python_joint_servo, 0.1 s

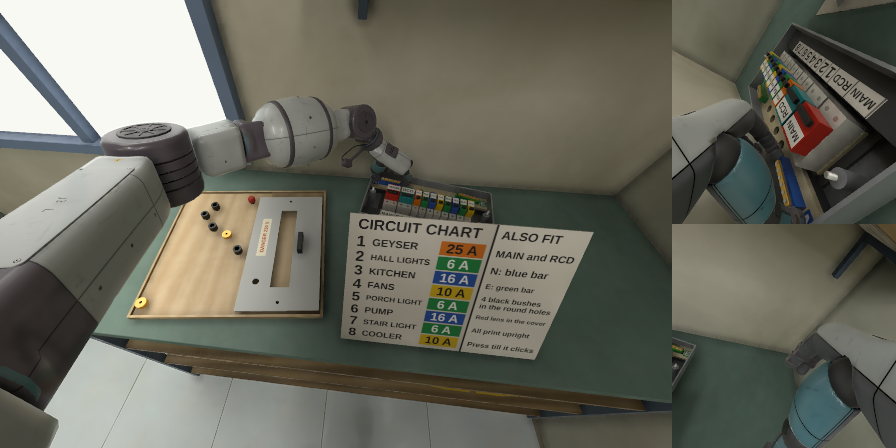R joints 81 112 -41 131 -100 74 -122, 470 -547 409, 0 0 -100, 87 -49 0, 119, tips 21 -14 152, 30 130 154, 6 130 155. L joints 99 16 -91 68 105 -44 -71, 833 -142 54, 33 -10 -94, 25 97 -1, 44, tips 20 -13 153, 21 -101 155, 9 -55 79. Torso joints 469. Base. Head 3 52. Camera 196 4 623, 62 3 -78, 5 -100 0
right.servo_j([1.412, 1.955, -0.724, 2.287, -1.753, 1.287, -2.131])
right.gripper.move(0.119)
right.move_thumb(0.021, -0.014, 0.152)
right.move_index(0.030, 0.130, 0.154)
right.move_middle(0.006, 0.130, 0.155)
left.servo_j([1.735, 0.281, -1.589, 1.180, 1.831, -0.772, -1.245])
left.gripper.move(0.044)
left.move_thumb(0.020, -0.013, 0.153)
left.move_index(0.021, -0.101, 0.155)
left.move_middle(0.009, -0.055, 0.079)
torso.move(0.469)
base.move(0.000, 0.000, 0.000)
head.move(0.051, 0.903)

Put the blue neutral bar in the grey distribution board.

right.servo_j([1.412, 1.953, -0.722, 2.287, -1.753, 1.288, -2.131])
left.servo_j([1.731, 0.281, -1.585, 1.176, 1.837, -0.773, -1.254])
left.move_thumb(0.021, -0.013, 0.153)
left.move_index(0.021, -0.100, 0.155)
left.move_middle(0.009, -0.054, 0.080)
